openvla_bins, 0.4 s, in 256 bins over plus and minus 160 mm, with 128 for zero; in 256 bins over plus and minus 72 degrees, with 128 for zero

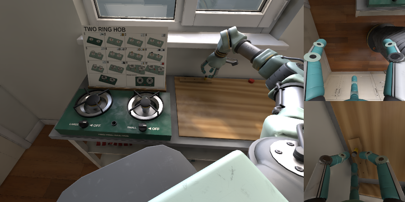R 337 -168 778, 2 42 91, -76 59 -26, 29, tips 0 -22 147, 19 11 147, -19 11 146. L -503 90 284, 0 66 75, 90 -32 28, 142, tips 0 82 147, 71 -41 147, -71 -41 147. Base. Head -25 49. Camera 561, 0 -66 -75

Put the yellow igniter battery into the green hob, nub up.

129 137 144 128 128 128 52 128 128 128 128 128 128 128 128 128 128 128 128 128 128 128 255 128 128 128 128 128 128 128 128 128 128 128 128 128 128
